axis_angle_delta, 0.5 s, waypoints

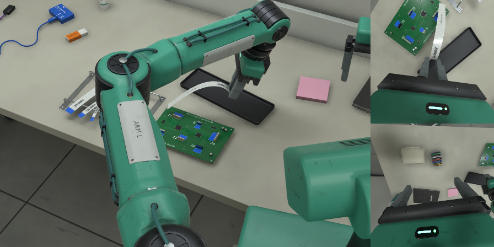R 578 -5 290, 0 0 -100, 0 100 0, 110. L 699 294 82, -10 31 -94, 95 30 0, 16. Camera -348 89 1085, 66 21 -72, 27 -96 -3

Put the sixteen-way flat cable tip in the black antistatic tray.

right position: 0.0 0.0 0.0; rotation: 0.69 -0.71 -0.10 0.1
left position: 2.0 -5.9 -0.3; rotation: -0.24 -0.01 -0.97 33.3; gripper: 1.4
